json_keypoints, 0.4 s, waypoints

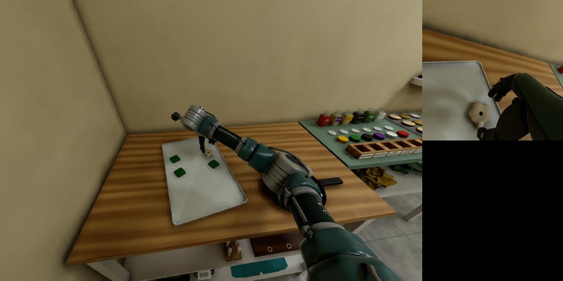R 681 -146 916, -1 -1 -100, 72 -70 0, 55, tips 15 11 124, 24 82 126, 6 82 125, -10 40 66, -21 39 59. Base. Head -14 37. Camera 139 -24 1373, 77 -19 -61, -25 -97 0
{"arm": {"points": [681.7, -144.8, 1036.0, 653.9, -119.2, 916.0, 707.9, -171.9, 916.0], "thumb": [15.4, 11.4, 124.3], "index": [23.7, 81.8, 125.9], "middle": [6.4, 81.8, 125.3], "ring": [-10.0, 40.3, 66.1], "little": [-21.5, 39.0, 59.3]}, "base": [0.0, 0.0, 0.000], "head": [-0.248, 0.651]}

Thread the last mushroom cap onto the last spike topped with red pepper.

{"arm": {"points": [686.0, -145.3, 997.5, 658.4, -119.3, 877.5, 712.0, -172.5, 877.4], "thumb": [15.4, 11.5, 124.4], "index": [23.6, 82.0, 125.9], "middle": [6.4, 81.9, 125.3], "ring": [-10.1, 40.7, 65.9], "little": [-21.6, 39.2, 59.5]}, "base": [0.0, -0.1, 0.000]}
